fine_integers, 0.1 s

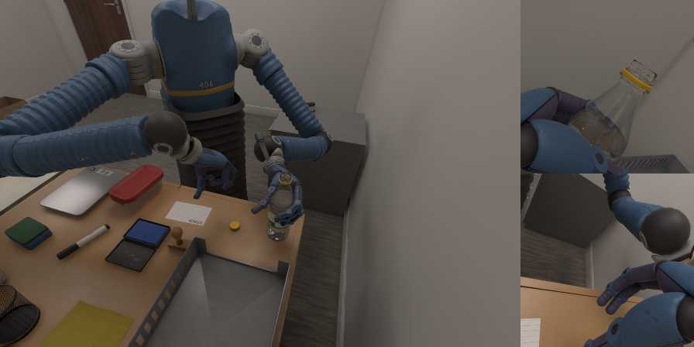R 617 -169 125, 1 -6 -100, -17 98 -6, 68, tips 15 0 143, 24 83 142, 6 83 142, -9 31 71. L 798 -75 156, 60 -77 -21, -79 -62 0, 45, tips 14 -1 144, 22 -65 140, 6 -57 141, -11 -69 137. Camera 1141 -300 609, -68 38 -63, 47 88 2
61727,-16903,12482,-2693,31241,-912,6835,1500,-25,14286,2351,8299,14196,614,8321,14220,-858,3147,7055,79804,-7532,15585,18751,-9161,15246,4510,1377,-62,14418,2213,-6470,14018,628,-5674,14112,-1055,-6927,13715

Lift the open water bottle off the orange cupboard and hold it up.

61716,-16898,12460,-2692,31244,-912,6840,1514,-18,14308,2361,8347,14205,693,8310,14176,-858,3146,7054,79772,-7529,15990,18786,-9223,15222,2962,1433,-937,14553,2200,-6040,13931,611,-5301,13922,-1043,-6555,13617
